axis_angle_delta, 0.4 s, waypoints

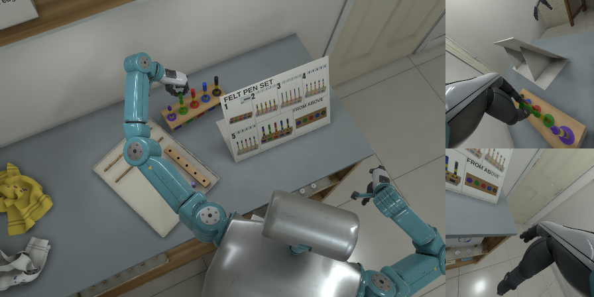R 464 -193 137, 0 1 -100, 100 0 0, 96, tips 15 -12 123, 21 106 124, 4 106 125. L 517 542 179, 2 -4 -100, -57 82 -4, 3, tips 15 -34 124, 16 -59 125, 7 -45 62. Base. Camera -74 121 1384, 35 15 -93, 40 -92 0

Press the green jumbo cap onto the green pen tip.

right position: 0.0 0.0 0.0
left position: -0.1 0.1 -0.2; rotation: -0.85 0.53 0.04 0.8; gripper: 0.0; thumb: 0.1 -1.6 -0.6; index: 0.2 1.6 -0.6; middle: 0.0 0.0 0.0
